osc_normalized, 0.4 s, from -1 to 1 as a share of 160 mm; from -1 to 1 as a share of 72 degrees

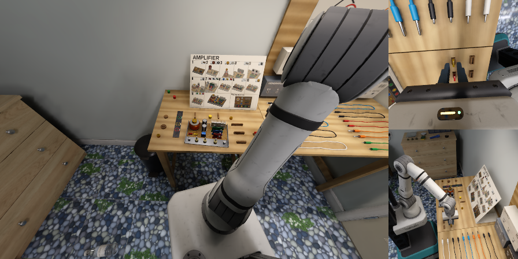R 319 -336 47, 0 0 -100, -97 25 0, 17. Base. Head -14 50. Camera -2 131 552, 62 -15 -77, -24 -97 0

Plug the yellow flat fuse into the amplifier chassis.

[-0.006, 0.001, -0.079, 0.000, 0.000, -0.008, 0.70, 0.000, 0.000, 0.000, 0.000, 0.000]
